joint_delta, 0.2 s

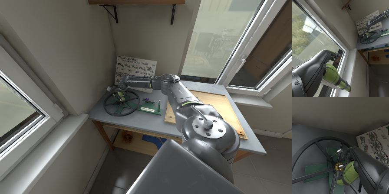R joints 73 48 -85 68 66 -51 37, 619 -356 68, -10 6 -99, 98 -16 -11, 24, tips 16 20 108, 17 72 108, 6 45 63, -10 42 58, -21 41 52. L joints 115 84 -31 130 -54 102 -142, 207 271 499, 23 -11 -97, -87 43 -26, 96, tips 15 12 123, 21 -106 124, 4 -106 125, -13 -107 122, -28 -104 102. Torso joints 401. Base. Head -48 42. Camera 78 -62 616, 50 -55 -67, -74 -67 0

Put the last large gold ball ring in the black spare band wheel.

R525513512525507463498504t499497499i500505500m500498508r500499503l500498504 L500500500500501500500500 B500500500
